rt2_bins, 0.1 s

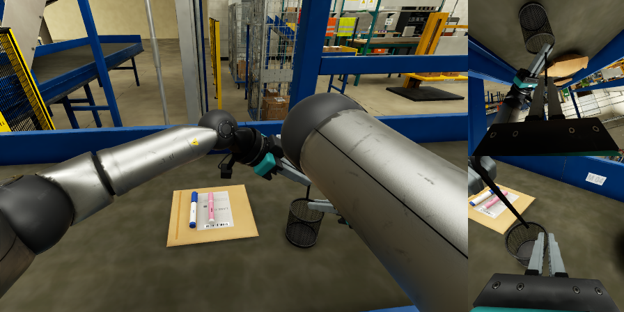R 509 -262 92, 75 33 -58, 40 -92 0, 8. L 479 -203 203, 10 -80 -59, 98 -1 19, 5. Camera 99 -9 503, 85 -9 -52, -11 -99 0

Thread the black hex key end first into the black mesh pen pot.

0 128 128 128 128 128 128 255 129 124 129 127 139 137 255
